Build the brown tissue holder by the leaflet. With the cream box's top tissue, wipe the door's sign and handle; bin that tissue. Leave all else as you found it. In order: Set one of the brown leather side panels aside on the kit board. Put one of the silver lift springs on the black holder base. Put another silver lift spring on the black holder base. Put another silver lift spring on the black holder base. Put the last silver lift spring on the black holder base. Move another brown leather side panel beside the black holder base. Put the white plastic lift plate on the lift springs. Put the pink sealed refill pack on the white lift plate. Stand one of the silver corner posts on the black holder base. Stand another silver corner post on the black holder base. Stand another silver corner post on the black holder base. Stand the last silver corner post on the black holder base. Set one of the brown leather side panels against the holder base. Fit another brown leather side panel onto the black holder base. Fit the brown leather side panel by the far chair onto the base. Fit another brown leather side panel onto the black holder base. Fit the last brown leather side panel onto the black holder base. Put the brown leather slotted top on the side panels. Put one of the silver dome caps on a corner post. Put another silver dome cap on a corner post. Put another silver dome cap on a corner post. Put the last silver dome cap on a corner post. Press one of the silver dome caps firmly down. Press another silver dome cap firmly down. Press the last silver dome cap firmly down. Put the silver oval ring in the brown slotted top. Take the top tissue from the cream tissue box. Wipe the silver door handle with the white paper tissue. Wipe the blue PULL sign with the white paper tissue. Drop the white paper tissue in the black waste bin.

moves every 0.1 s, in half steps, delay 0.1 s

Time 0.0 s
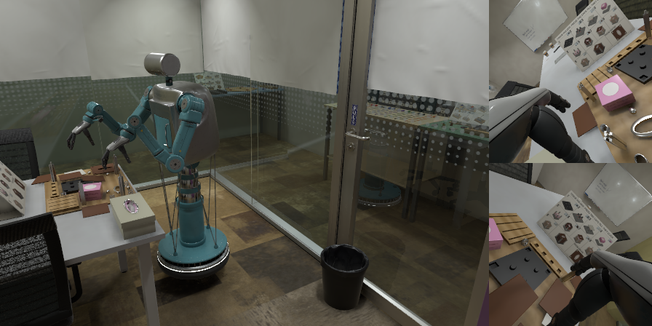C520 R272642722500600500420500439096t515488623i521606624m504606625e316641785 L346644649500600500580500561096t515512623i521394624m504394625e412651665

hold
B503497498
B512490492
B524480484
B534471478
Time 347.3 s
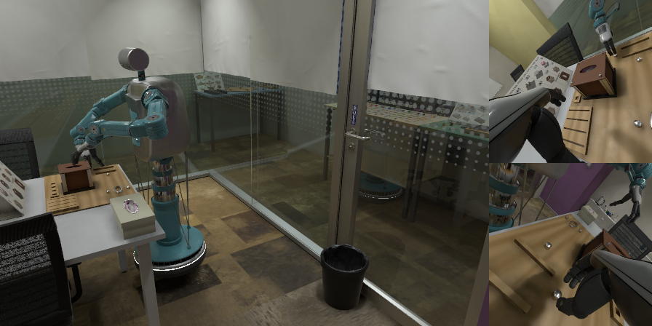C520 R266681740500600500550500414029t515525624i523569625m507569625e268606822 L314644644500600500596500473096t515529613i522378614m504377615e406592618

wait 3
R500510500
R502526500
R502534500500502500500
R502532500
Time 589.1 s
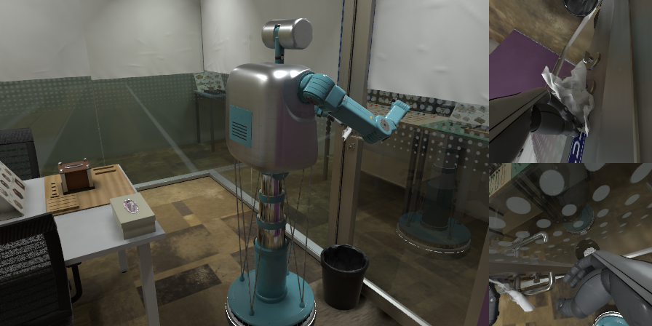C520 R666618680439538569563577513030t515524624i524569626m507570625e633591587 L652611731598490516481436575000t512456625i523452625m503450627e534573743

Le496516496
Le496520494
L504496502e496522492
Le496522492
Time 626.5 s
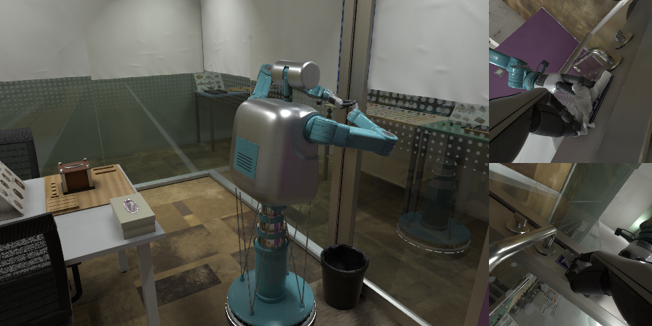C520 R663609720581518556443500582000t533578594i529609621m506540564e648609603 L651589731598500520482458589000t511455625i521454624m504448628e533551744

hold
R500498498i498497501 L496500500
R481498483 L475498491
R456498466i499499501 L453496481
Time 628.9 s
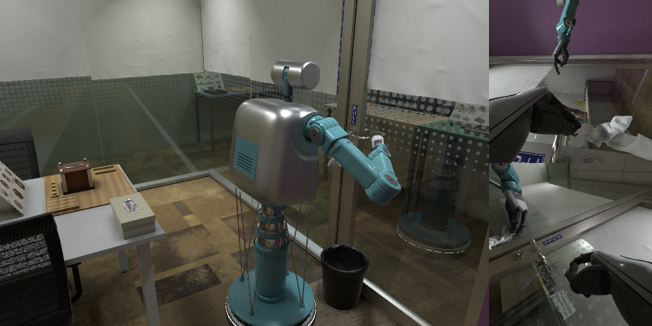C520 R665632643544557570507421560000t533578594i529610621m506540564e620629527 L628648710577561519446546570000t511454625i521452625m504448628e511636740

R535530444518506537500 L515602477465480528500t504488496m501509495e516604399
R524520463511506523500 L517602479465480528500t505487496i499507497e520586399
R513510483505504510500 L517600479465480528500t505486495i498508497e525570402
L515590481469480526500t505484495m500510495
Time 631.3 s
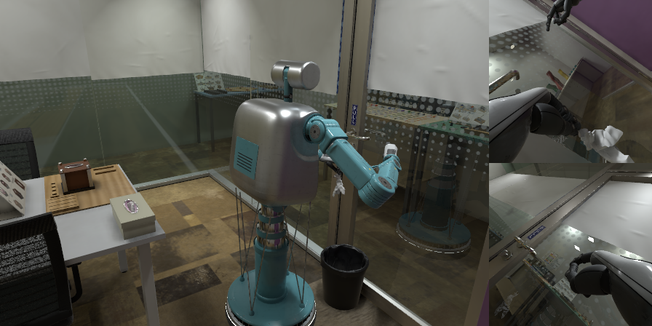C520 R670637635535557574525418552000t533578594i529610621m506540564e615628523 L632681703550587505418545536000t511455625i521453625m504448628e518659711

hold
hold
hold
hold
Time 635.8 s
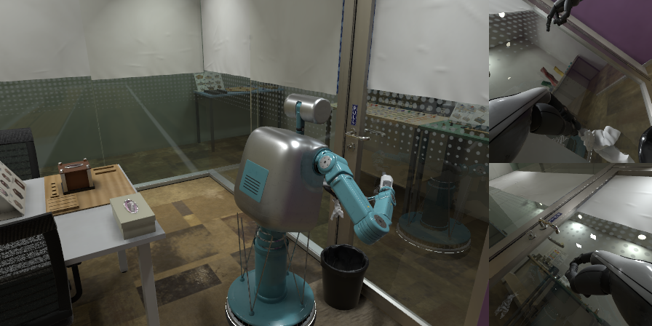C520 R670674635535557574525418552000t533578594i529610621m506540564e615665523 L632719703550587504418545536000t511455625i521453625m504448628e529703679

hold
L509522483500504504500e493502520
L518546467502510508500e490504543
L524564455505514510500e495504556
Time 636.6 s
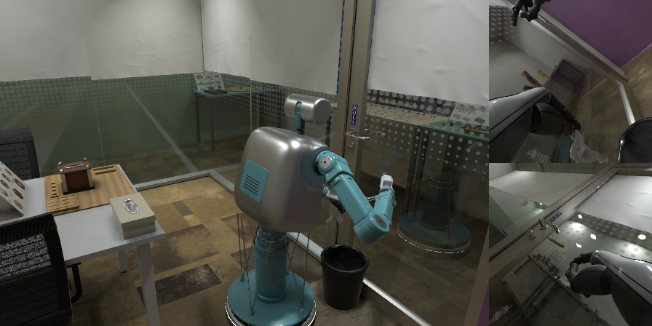C520 R670674635535558574525418552000t533578594i529610621m506540564e615665523 L639737690541591502420535549000t511455625i521453624m504448628e529703693

L514584471502510506500t505485495i499508497m500510495e529492548
L507584484500506504500t506484495e527494527
L504580492e525496513
L502572496m502510495e523496509
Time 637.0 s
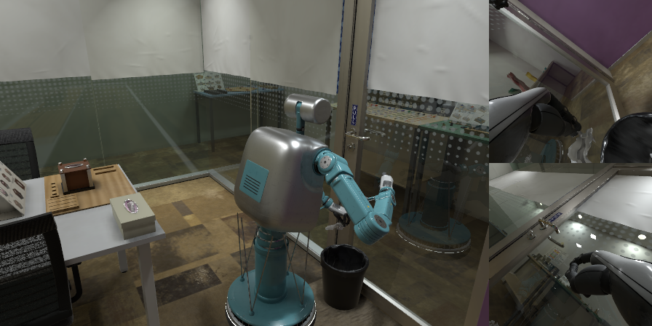C520 R670674635535558574525418552000t533578594i529610621m506540564e615665523 L641755684537593501422531555000t511455625i521455624m502449628e536702702

L500560498
L500536500
Lt505487495i499506497m501509495
Lt505491497i499503499m501508496
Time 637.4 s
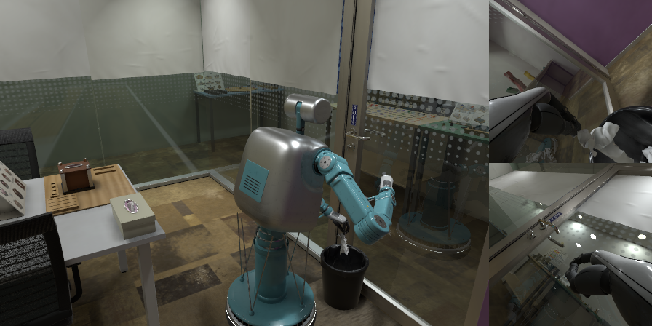C520 R670674635535558574525418552000t533578594i529610621m506540564e615665523 L641766684538593501422531555000t511454625i521454624m504449628e540701704

Lt504492498m501507496
Li499502499
hold
L500516500
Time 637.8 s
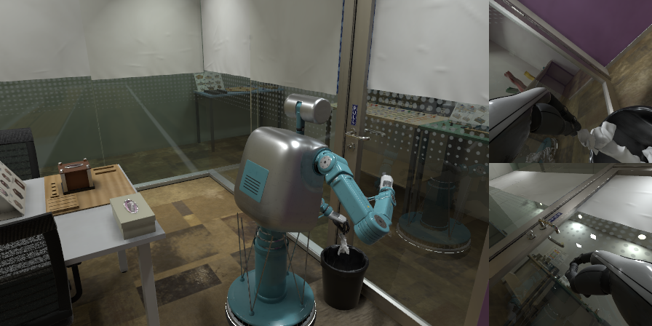C520 R670674635535558574525418552000t533578594i529610621m506540564e615665523 L641765684538593501422531555000t511454625i521454624m503448628e540701704

L500538498
L500556500
L500562502
L498562504502500502500
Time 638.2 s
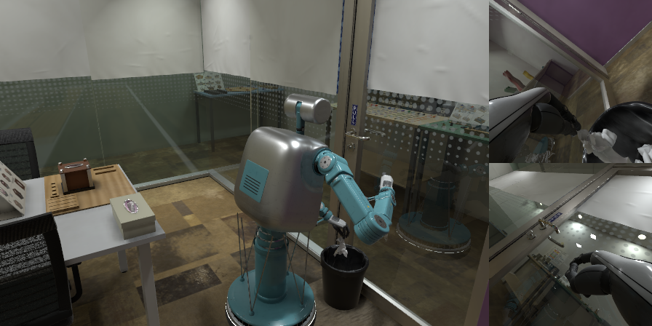C520 R670674635535558574525418552000t533578594i529610621m506540564e615665523 L641774684538593500422531555000t511454624i521454624m503448628e544700705

L500558502
L500540500
L500518496
hold
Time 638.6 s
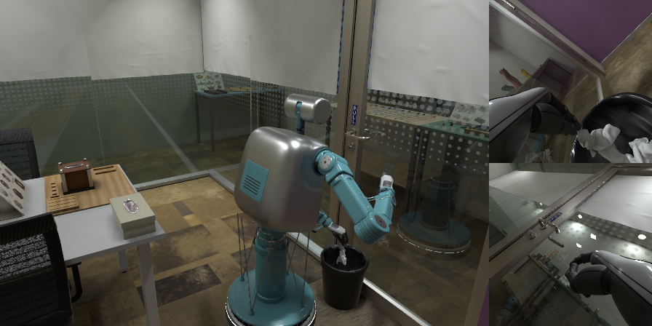C520 R670674634535558574525418552000t533578594i529610621m506540564e615665523 L641784684537593501422530555000t511454624i521454624m503448628e552699698

hold
hold
Lt504496499i500500501m501504497
Lt504515503i501483504m500487501
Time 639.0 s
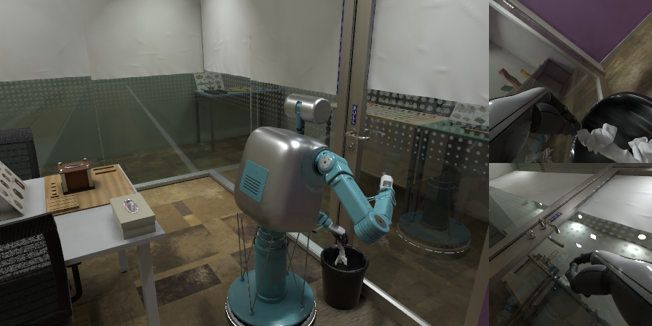C520 R670674635535558574525418552000t533578594i529610621m506540564e615665523 L641784684537593501422530555000t511454624i521453624m503448628e553699698

Lt502535502i502465504m499467500
Lt501547500i501458501m499461497
Lt502534498i499465498m501471497
Lt502519497
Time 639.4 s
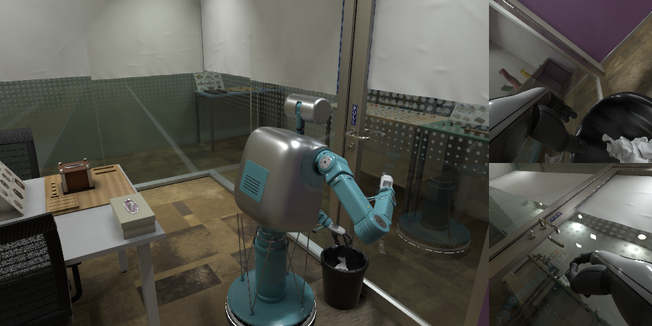C520 R670674635535558574525418552000t533578594i529610621m506540564e615665523 L641784684537593501422530555057t513489627i522419629m503414627e553699698

hold
Li500497499
hold
hold
hold
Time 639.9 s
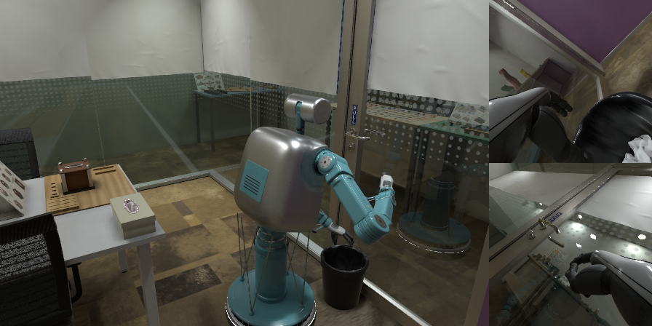C520 R670674635535558574525418552000t533578594i529610621m506540564e615665523 L641784684537593501422530555080t515501624i521406625m504406626e553699698

hold
L493474510
L485448517
L477430517e432498572
L477420515498502498500e430500542
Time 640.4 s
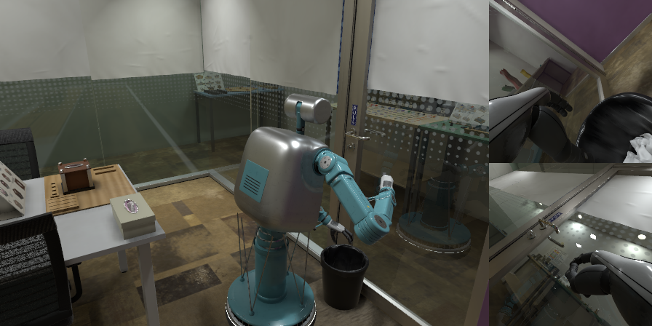C520 R670674635535557574525418552000t533578594i529610621m506540564e615665523 L640779686537593502422530555080t515501624i521406625m504406626e547700705

R500500500 L475414519
L473408527
L472402532
L472402530
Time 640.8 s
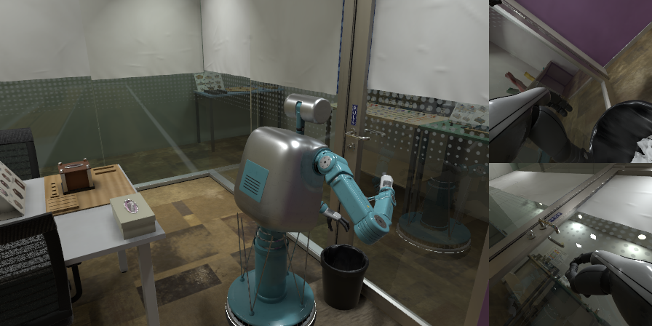C520 R670674635535557574525418552000t533578594i529610621m506540564e615665523 L634761690538593501423531556080t515501624i521406625m504406626e532700711

L471404528e455490524
L473406527e464486530
L475416525e473486527
L481432521e481488523
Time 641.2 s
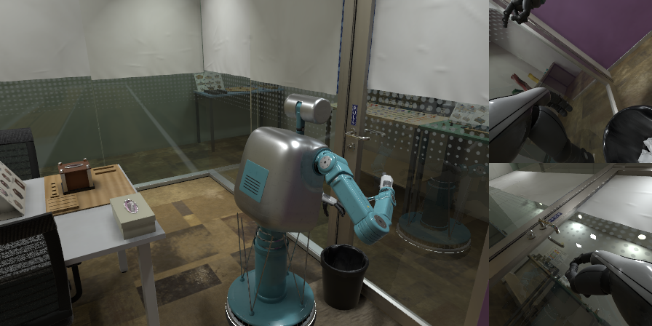C520 R670674635535557574525418552000t533578594i529610621m506540564e615665523 L628740696538593501423531556080t515501624i521406625m504406626e522698716

L489458513e489492515
L496482504e496496506
Le500498502
hold
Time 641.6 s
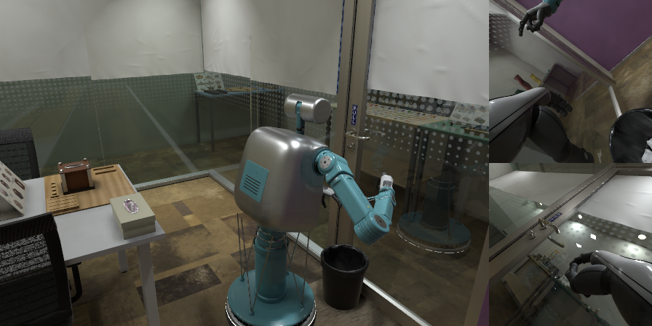C520 R670674635535558574525418552000t533578594i529610621m506540564e615665523 L626730699538593501423531556080t515501624i521406625m504406626e519696719

hold
hold
hold
hold
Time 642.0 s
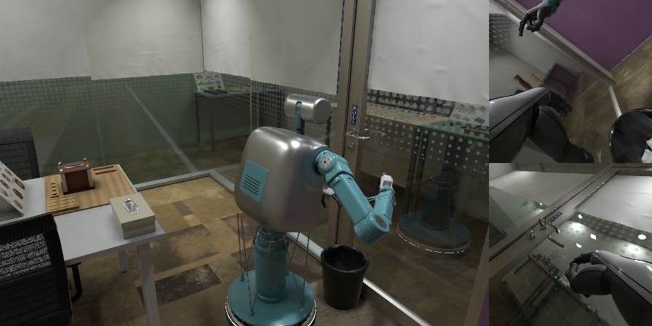C520 R670674635535558574525418552000t533578594i529610621m506540564e615665523 L626730699538593501423531556080t515501624i521406625m504406626e519696720

hold
hold
hold
hold
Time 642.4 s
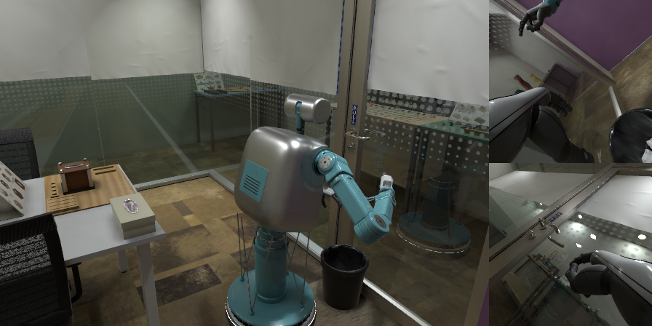C520 R670674635535558574525418552000t533578594i529610621m506540564e615665523 L626730699538593501423531556080t515501624i521406625m504406626e519696720

done
